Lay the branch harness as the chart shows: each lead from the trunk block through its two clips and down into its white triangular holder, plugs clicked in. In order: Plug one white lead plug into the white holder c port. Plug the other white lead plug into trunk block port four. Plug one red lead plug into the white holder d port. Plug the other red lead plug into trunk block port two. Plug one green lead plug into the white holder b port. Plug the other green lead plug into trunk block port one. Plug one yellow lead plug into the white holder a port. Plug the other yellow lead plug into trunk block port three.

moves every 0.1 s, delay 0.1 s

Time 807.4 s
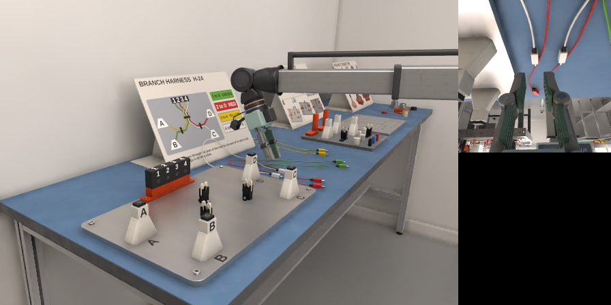C517 R534577504536590475558500582023e536524509

R505528496500498500500
R504529497
R503524498
hold
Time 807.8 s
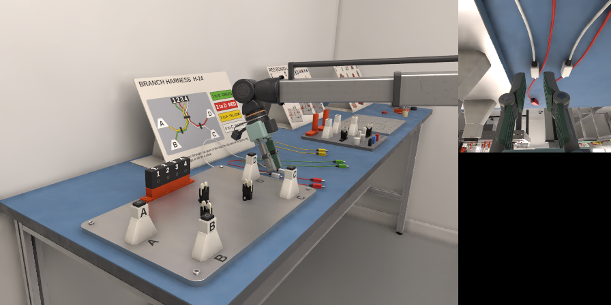C517 R535585503536590475556500583023e538531507

R501508500
R500503500
hold
R500500500500500500477
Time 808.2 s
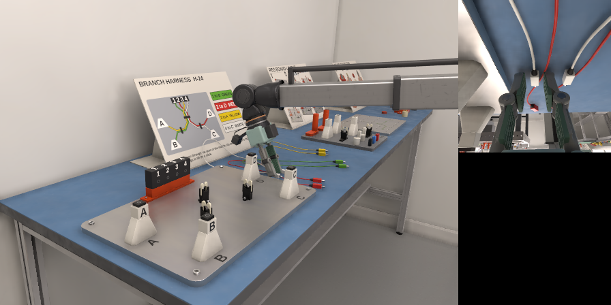C517 R536588503536590476556500583023e538534507

hold
hold
hold
hold
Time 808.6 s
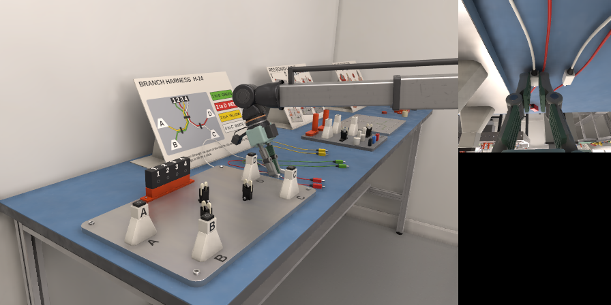C517 R536588503536590476556500583010e538534507

hold
R500491500
R500480499501500502500
R501468493504500509500
R503461486508500519500
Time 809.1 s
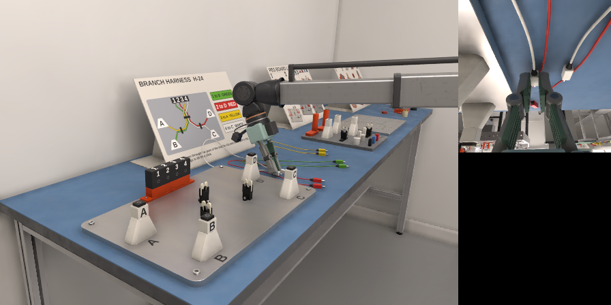C517 R535583502534591476556500583010e539530506

R505458476513500531500
R507459469517500539500
R508460465519500545500
R508462463521500547500
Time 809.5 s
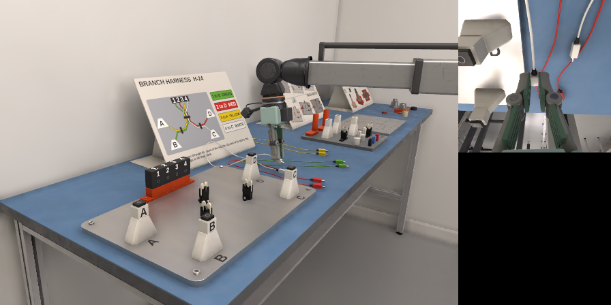C517 R537571494500600492555507583010e561514490

R508463461521498548500
R509465459522496548500
R510468454523492547500
R512472451524489545500
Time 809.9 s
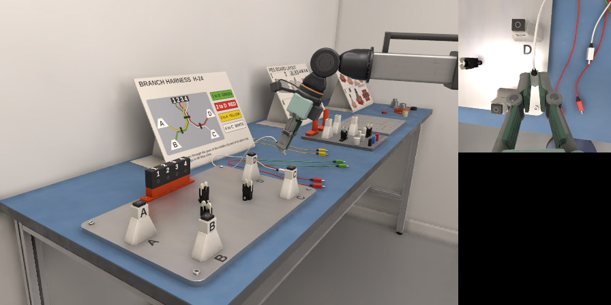C517 R539561483457590510548513587010e584510473

R514478448526487542500
R514484449526487539500
R512498457521489530500
R509511469515492521500
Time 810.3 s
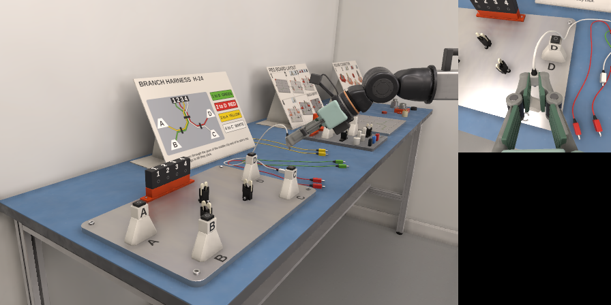C517 R543555468421557523532506595010e610519452

R505519482508495511500
R502520491
R501514496
hold
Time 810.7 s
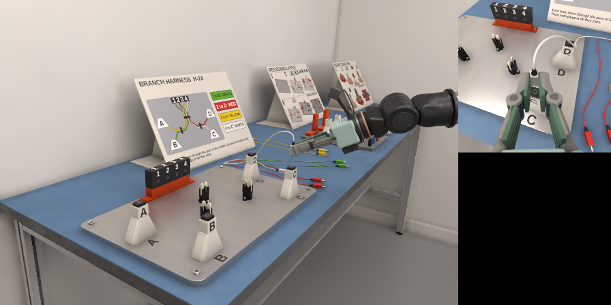C517 R545560462413543523526500597010e619531445

R500503500500500500500
R500501500
hold
hold
R500506501
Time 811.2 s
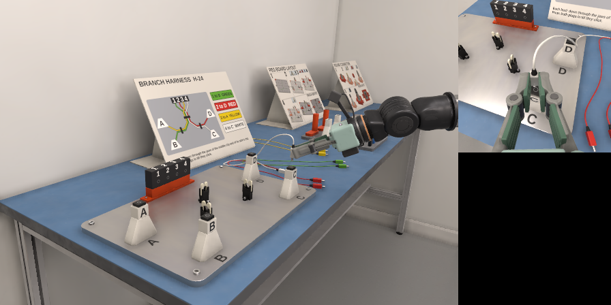C517 R545561462413543523526500597010e619532445

R500511501
R500515502
R500515501
R500516501
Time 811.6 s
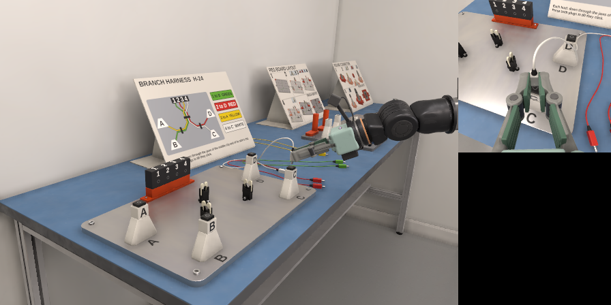C517 R545564462413543523526500597010e619535445

R500516500
R500515500
hold
R500505500
